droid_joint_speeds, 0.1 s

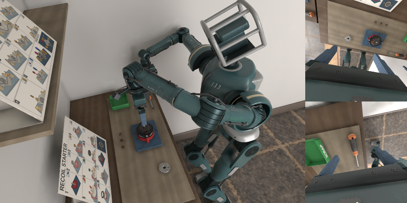R joints 40 93 -46 113 -90 83 -72, 347 -447 127, 1 1 -100, -100 -6 -1, 110. L joints 128 21 -105 77 124 -98 55, 473 88 381, 0 0 -100, 0 -100 0, 110. Torso joints 403. Base. Camera 523 754 1030, -12 -74 -67, -97 24 -10

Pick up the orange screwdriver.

[-0.06, -0.24, -0.02, 0.06, -0.32, 0.03, 0.41, 0.00, 0.00, 0.00, 0.00, 0.00, 0.00, 0.00, 0.00, 0.00, 0.001, 0.000, 0.000, 0.00]
